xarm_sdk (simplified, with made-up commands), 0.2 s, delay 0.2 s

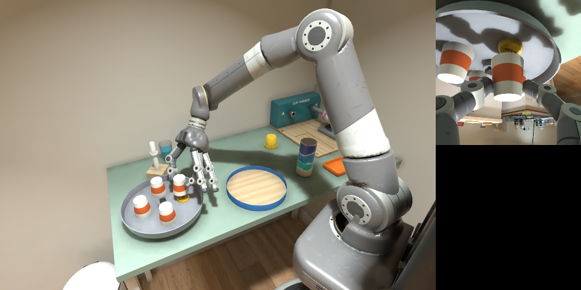R 549 204 113, -15 59 -79, -97 -23 1, 39, tips 0 -33 176, 30 116 164, 0 29 178, -30 114 166. Base. Camera 4 535 614, 63 -58 -52, -70 -71 -5
arm.set_servo_cartesian([548.7, 204.1, 112.7, 179.4, 37.6, -77.3])
arm.set_gripper_position(218)
arm.move_thumb(0.0, -33.3, 175.8)
arm.move_index(30.3, 115.6, 164.3)
arm.move_middle(0.0, 29.2, 178.0)
arm.move_ring(-30.3, 113.7, 166.1)
base.move(0.0, 0.0, 0.0)

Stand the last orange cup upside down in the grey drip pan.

arm.set_servo_cartesian([549.6, 204.2, 107.6, 180.1, 38.1, -77.3])
arm.set_gripper_position(199)
arm.move_thumb(0.0, -32.6, 175.5)
arm.move_middle(0.0, 27.8, 177.2)
arm.move_ring(-30.3, 119.2, 161.1)
base.move(0.2, 0.0, 0.0)
